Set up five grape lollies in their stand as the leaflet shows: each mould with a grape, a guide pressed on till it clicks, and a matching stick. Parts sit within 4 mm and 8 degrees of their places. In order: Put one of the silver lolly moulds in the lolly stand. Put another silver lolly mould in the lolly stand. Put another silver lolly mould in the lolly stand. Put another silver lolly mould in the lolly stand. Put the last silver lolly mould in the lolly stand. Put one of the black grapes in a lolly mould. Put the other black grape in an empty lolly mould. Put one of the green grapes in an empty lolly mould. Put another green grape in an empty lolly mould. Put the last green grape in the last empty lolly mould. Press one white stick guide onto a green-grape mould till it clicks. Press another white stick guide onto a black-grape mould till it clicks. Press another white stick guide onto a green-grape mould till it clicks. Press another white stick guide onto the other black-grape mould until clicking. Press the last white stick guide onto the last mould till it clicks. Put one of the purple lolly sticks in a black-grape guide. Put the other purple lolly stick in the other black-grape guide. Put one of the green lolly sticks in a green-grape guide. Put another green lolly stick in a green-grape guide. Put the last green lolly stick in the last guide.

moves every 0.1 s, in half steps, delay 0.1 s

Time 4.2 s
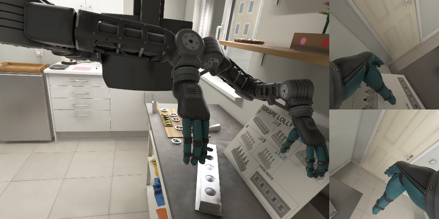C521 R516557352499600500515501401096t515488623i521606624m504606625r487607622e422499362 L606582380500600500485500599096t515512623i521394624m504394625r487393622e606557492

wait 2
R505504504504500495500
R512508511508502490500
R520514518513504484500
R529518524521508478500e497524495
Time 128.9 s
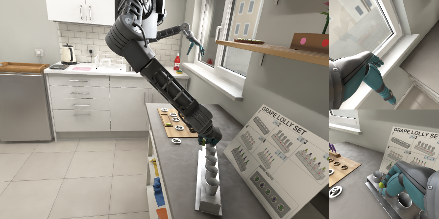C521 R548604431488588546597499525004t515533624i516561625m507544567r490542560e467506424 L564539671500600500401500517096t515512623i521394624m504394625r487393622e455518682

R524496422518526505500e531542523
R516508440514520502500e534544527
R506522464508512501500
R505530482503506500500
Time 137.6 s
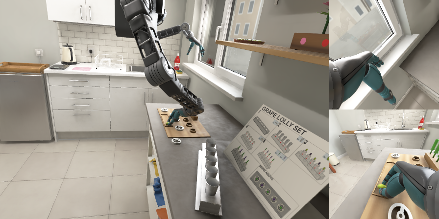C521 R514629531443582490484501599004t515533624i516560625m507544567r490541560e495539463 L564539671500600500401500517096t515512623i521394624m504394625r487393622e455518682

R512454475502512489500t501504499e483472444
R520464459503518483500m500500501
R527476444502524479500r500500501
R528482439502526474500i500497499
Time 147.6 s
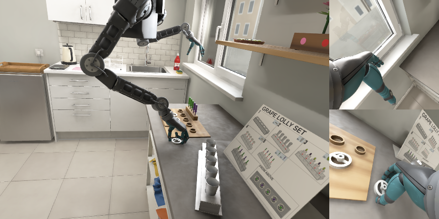C521 R524631484500600500599500483053t515509625i523580626m506574625r490540566e422539473 L564539671500600500401500517096t515512623i521394624m504394625r487393622e455518682

Ri500494500m500495500
Rt500500499m501500500
Ri500494500m500501500
Ri500493500
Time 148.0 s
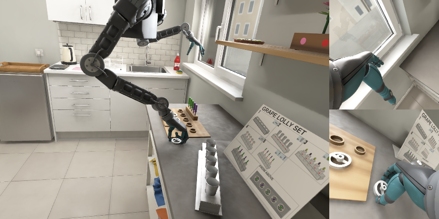C521 R524631484501600500599499483050t515509624i524576626m506571626r490540566e422539473 L564539671500600500401500517096t515512623i521394624m504394625r487393622e455518682

hold
Ri500492499
Rt500500501i500491499
hold
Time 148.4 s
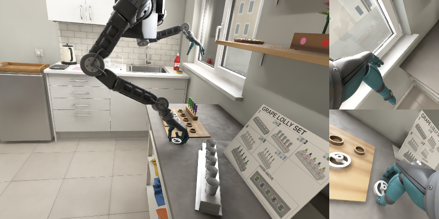C521 R525631483501600500598499483048t515509624i524571626m506572626r490540566e422539473 L564539671500600500401500517096t515512623i521394624m504394625r487393622e455518682

Rt500505500i499498499m500499499
R492504503t501514499i499495498m500495498r500500499
R493488500t501521498i498491498m500491498r500500497
R497470495501502502500t502525497i498488497m500490497
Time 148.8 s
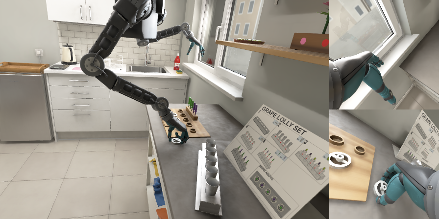C521 R524632484500600500598500483046t515510624i524570625m506571625r490540566e422539473 L564539671500600500401500517096t515512623i521394624m504394625r487393622e455518682

R503460480500510500500t502523497i498487497m500490497r500500497
R507464465500520500500t502524496i499486496m500489496r500500497
R510472451500530500500
R510476441500536500500i498486497r500500497
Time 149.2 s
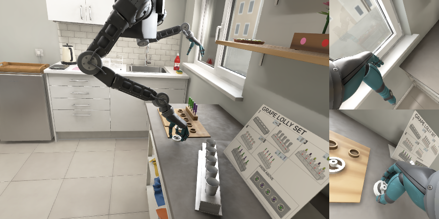C521 R525624479500600500596500473043t515512624i524570625m506570625r490540561e420538474 L564539671500600500401500517096t515512623i521394624m504394625r487393622e455518682

R512478438500538500500
R513480435498538501500r500501497e511514526
R513480435498538501500e514516524
R511480436500540500500e518518526
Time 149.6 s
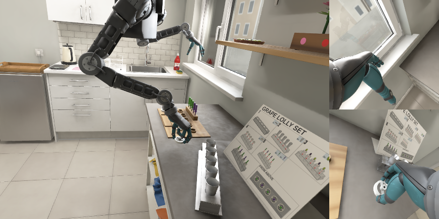C521 R527620467500600500587500451043t515512624i524570626m506570625r490541558e421540479 L564539671500600500401500517096t515512623i521394624m504394625r487393622e455518682

R512480438500540500500m499489497r500501499
R511480436498538501500
R513480435498538501500
R511480436500538500500r500501499e538520512
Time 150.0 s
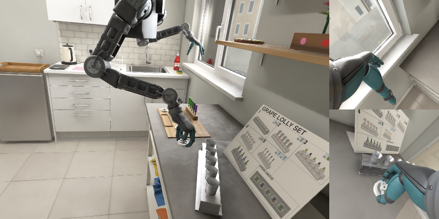C521 R529616453499600500570501428043t515512624i524570626m506570625r490542557e425544484 L564539671500600500401500517096t515512623i521394624m504394625r487393622e455518682

R512480438499538498500e538516495
R512480438497538500500e538512481
R513478435498540501500e545514483
R513478435500540500500
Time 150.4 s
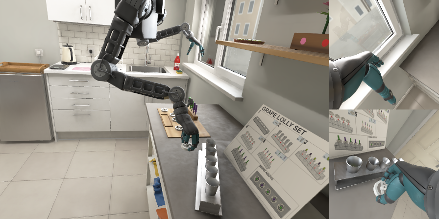C521 R532612440500600500547500412043t515512624i524570626m505570625r490543556e433547483 L564539671500600500401500517096t515512623i521394624m504394625r487393622e455518682

R513480435500538500500
R512480438498538501500
R512478438498538501500
R512480438500538500500
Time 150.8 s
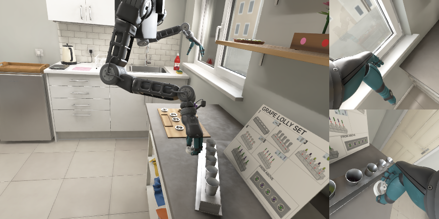C521 R535607425499600500516500401043t515512624i524570626m505570625r490543556e448551482 L564539671500600500401500517096t515512623i521394624m504394625r487393622e455518682

R513480435500538500500
R513480435498538501500
R513478435498538501500e565496471
R511478436498538501500
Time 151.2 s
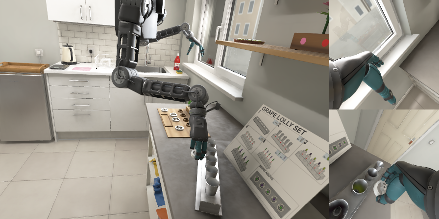C521 R538603411499600500489500401043t515512624i524570626m505570625r490543556e462552478 L564539671500600500401500517096t515512623i521394624m504394625r487393622e455518682

R511478436500538500500
R512480438500540500500
R513480435498540501500
R514480436498538501500
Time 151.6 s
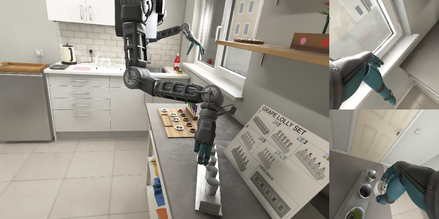C521 R540598397499600500461500408043t515512624i524570626m505570625r490543556e477548471 L564539671500600500401500517096t515512623i521394624m504394625r487393622e455518682

R511484443500534500500t500524496m500490497
R507492451500528500500
R505506465498520501500
R503516480498512501500
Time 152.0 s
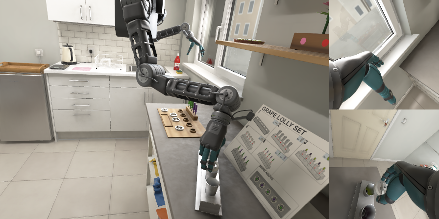C521 R542596386499600500441500420043t514512624i524570626m506570626r490543556e489542465 L564539671500600500401500517096t515512623i521394624m504394625r487393622e455518682

R503514493
R500506497
hold
Rt503524496m500489496
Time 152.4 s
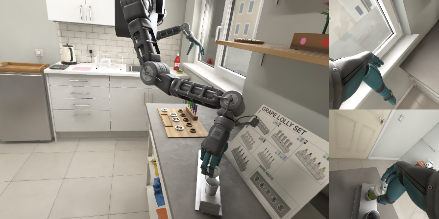C521 R543598384498600500438499422043t513512624i524570626m506570626r490543556e490541464 L564539671500600500401500517096t515512623i521394624m504394625r487393622e455518682

hold
hold
R503500500
R506498501501502502500
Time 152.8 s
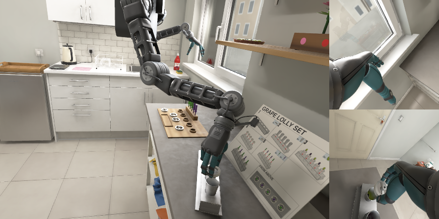C521 R543598384499600500438499422043t514512624i524570626m506570625r490543556e490541464 L564539671500600500401500517096t515512623i521394624m504394625r487393622e455518682

R510496500502502503500
R512494499502500506500
R510496500
R508498501501500504500
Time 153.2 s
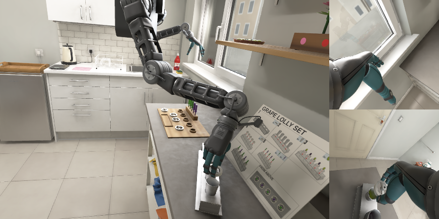C521 R545597384495600501438498422043t514512624i524570626m506570625r490543556e494539463 L564539671500600500401500517096t515512623i521394624m504394625r487393622e455518682

hold
hold
hold
hold
hold
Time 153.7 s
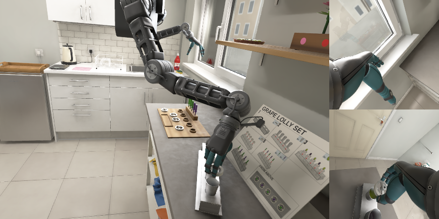C521 R545597384494600501437497422043t514512624i524570626m506570625r490543556e495538462 L564539671500600500401500517096t515512623i521394624m504394625r487393622e455518682

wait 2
R503506498506500505500t504534493i498482495m500485495
R508516494511500512500t504537491i498480494m500484494
R511524492513500515500t504538490m500483494
R507532493513498515500
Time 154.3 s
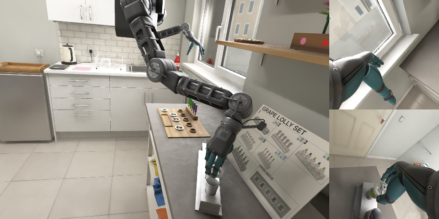C521 R546599384490599505437498422042t515512625i524569626m506570625r490543556e498535460 L564539671500600500401500517096t515512623i521394624m504394625r487393622e455518682

R505534497510498510500
R503532498505500507500
R502526499
R500518500
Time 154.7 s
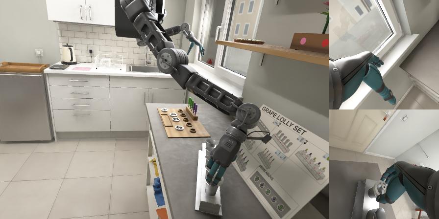C521 R547606383482598512438498422042t515513624i525570626m506570626r490543556e508524455 L564539671500600500401500517096t515512623i521394624m504394625r487393622e455518682

R493510505
R491506509
R491506509495500493500
R495504503491500487500
